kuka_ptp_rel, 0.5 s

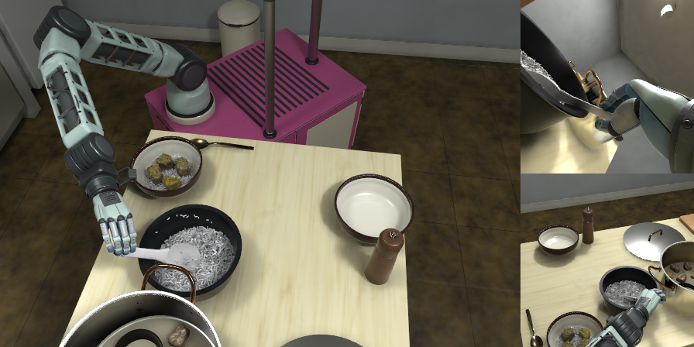R joints -3 46 73 87 -16 2 -47, 747 587 119, 30 62 -72, -11 77 62, 17, tips 13 24 104, 17 54 105, 4 54 105, -10 55 102, -23 57 92. Camera 777 1105 913, -36 -50 -79, -80 60 -2

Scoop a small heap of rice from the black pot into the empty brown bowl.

PTP_REL {A1 -0.63, A2 -0.28, A3 -1.18, A4 0.05, A5 -0.31, A6 -1.18, A7 -0.17}
GRIP(18.3)
SET_middle({middle_x 0.5, middle_y 1.1, middle_z 0.0})
